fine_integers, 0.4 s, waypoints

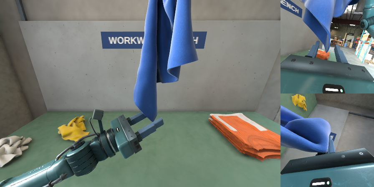R 461 -51 1497, 63 70 -34, -10 51 85, 5. L 406 -40 1144, 39 -87 31, -91 -41 0, 50. Base. Head 0 20. Camera 122 0 1324, 94 0 -34, 0 -100 0
46130,-5086,149698,3288,21293,12596,519,40647,-3976,114444,12255,-7974,16874,5001,0,0,0,-11,3497

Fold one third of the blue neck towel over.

46123,-5096,149722,3259,21270,12621,0,40661,-3899,114699,12256,-7976,16875,2401,0,24,1,-11,3515
